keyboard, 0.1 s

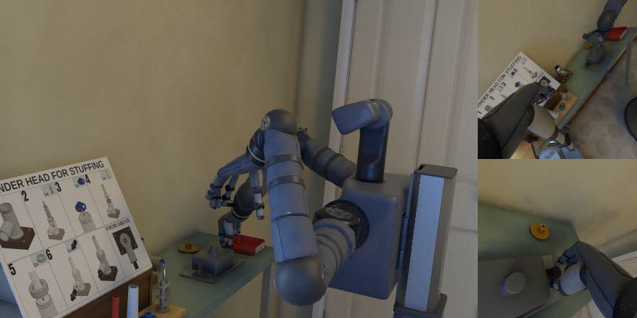R 2 626 1800, 0 100 0, -42 0 91, 11, tips 15 29 124, 15 66 125, 6 44 67, -10 41 59, -21 39 53. L 27 352 1276, 0 100 0, 71 0 -70, 96, tips 15 12 123, 21 -106 124, 4 -106 125, -13 -107 122, -28 -104 102. Base. Camera 669, 1 19 98, 100 -7 0

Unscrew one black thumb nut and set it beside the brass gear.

R> q12 x11
